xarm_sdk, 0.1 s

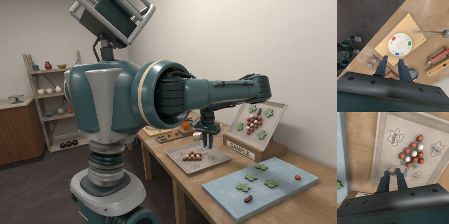R 454 -91 85, -1 1 -100, -6 100 1, 19. L 591 460 222, 1 -1 -100, 99 17 1, 30. Base. Camera -326 -569 528, 70 66 -27, 66 -75 -8
right.set_servo_cartesian([453.9, -90.5, 84.7, 179.5, -0.3, -176.5])
right.set_gripper_position(146)
left.set_servo_cartesian([590.6, 459.9, 222.0, 179.6, 0.4, 99.9])
left.set_gripper_position(231)
base.move(0.0, 0.0, 0.0)

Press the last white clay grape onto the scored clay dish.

right.set_servo_cartesian([473.3, -35.9, 77.0, 179.4, 0.0, -173.0])
right.set_gripper_position(124)
left.set_servo_cartesian([590.6, 459.9, 222.1, 179.7, 0.4, 99.9])
base.move(0.1, 0.1, 0.0)
